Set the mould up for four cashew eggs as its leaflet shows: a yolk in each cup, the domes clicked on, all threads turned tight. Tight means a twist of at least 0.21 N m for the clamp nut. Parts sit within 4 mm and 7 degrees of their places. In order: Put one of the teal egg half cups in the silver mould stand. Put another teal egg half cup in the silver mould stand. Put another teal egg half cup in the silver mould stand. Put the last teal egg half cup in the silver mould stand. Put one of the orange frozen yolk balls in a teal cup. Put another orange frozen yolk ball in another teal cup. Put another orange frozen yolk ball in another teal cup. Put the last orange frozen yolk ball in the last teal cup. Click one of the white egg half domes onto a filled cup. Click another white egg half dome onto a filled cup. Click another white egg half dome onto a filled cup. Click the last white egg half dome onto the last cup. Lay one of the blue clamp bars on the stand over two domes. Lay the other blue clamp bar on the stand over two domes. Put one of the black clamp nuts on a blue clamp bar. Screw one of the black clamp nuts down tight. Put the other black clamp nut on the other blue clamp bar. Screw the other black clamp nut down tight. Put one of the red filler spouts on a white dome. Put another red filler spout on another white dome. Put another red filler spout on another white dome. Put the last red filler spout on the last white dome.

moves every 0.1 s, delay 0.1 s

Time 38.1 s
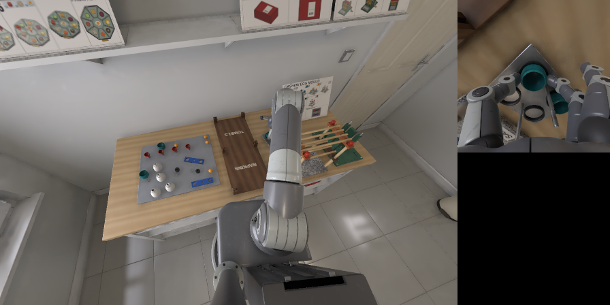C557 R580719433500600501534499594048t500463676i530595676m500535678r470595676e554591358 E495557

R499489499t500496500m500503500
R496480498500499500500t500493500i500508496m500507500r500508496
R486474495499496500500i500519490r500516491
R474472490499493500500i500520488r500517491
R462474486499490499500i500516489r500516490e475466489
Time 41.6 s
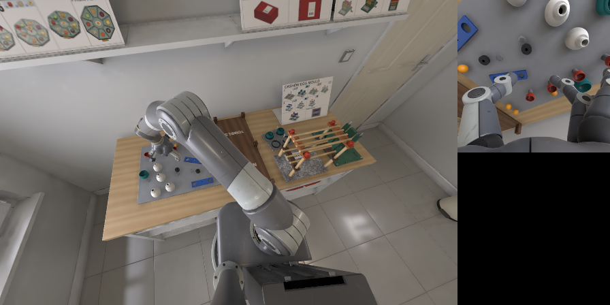C557 R409697369504599510405501532063t500456676i530624657m500542678r470624657e471570317 E495557

R450504480501486501500
R450504481502487501500
R450504481502487501500
R450504480501486500500
R453505482501487500500
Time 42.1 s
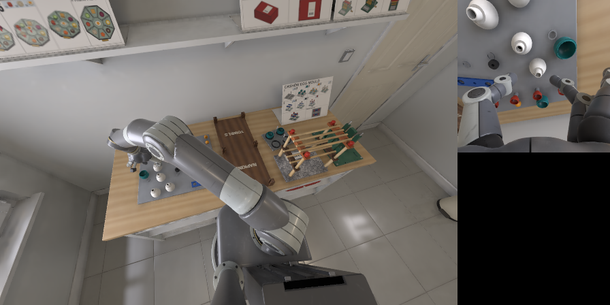C557 R381700358501599513400501506063t500456676i530624657m500542678r470624657e458587311 E495557

R463508486501490501500
R475509491501493501500
R488505496
R497501499
hold
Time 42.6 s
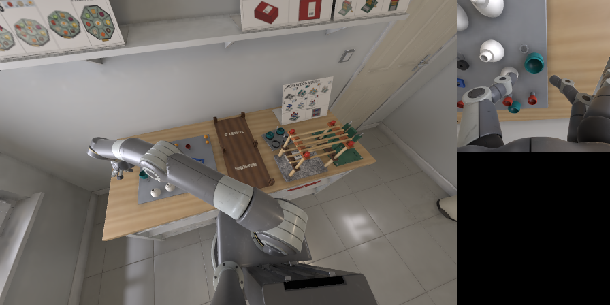C557 R366703352500599514400501492063t500456676i530624657m500542678r470624657e452601307 E495557

R500500500500500501500
hold
hold
R501506500500497500500
R501514500500494500500
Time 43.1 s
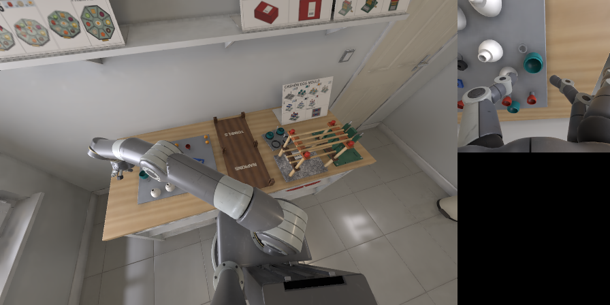C557 R366703352499599514400500492063t500456676i530624657m500542678r470624657e452600308 E495557

R501520501500494500500
R501522501500495500500
R501522500
R501522500500498501500
R500517500
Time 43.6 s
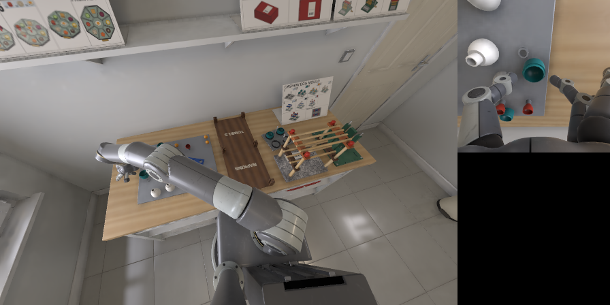C557 R366715352498599514401501483063t500455676i530624657m500542678r470624657e452608309 E495557

R500512500
R500506500
hold
hold
hold
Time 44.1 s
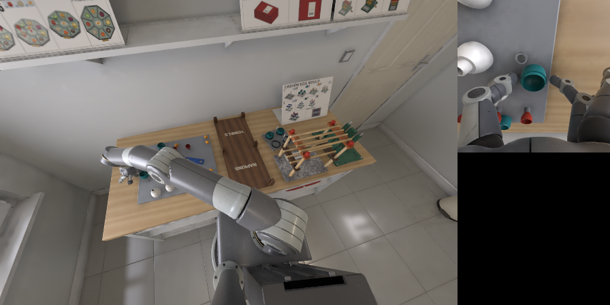C557 R366720352497599514402500482063t500455676i530624657m500542678r470624657e452610309 E495557

hold
Rt500504500m500496500
Rt500505500m500495500
Rt500505500
Rt500505500m500495500
Rt500505500m500495500
Rt500505500m500495500
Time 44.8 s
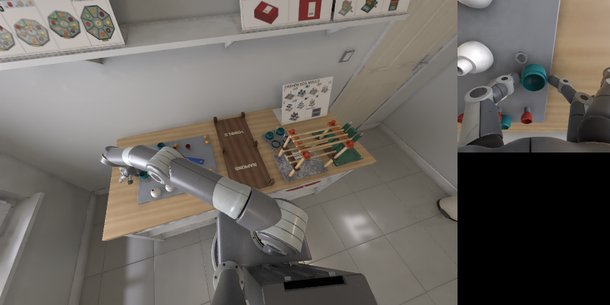C557 R366720352497599514402500482053t500461676i530624657m500537678r470624657e452610309 E495557

Rt500506500m500495500
Rt500502499m500497499
Rt500505499i500496503m500492498r500497503
Rt500508497i500493506m500486496r500494505
R500498500t500510497i500492506m500485496r500493506
R500490500i500492506m500485496r500492506
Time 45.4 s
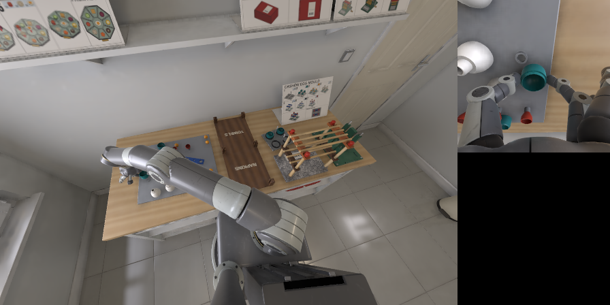C557 R366720352497599514402500482046t500464676i530620661m500534678r470621660e452610309 E495557

R502481501500501500500t500510498i500492506r500492506
R509472504500503500500i500492505r500492506
R518466509500505500500i500492505r500492505
R529467515500508500500i500492505r500492505
R539473520499510499500i500492504r500492505
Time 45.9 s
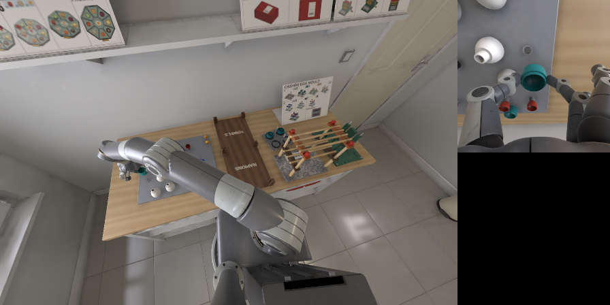C557 R372706355498599514401499488046t500464675i530608669m500534678r470609669e457592311 E495557

R543476522499511499500i500493504m500484496r500492505
R544477523500512499500i500493504r500492504
R544477523500512499500r500493504
R544478522499512499500i500495503r500495503
R544480522499513499500i500495502r500496502
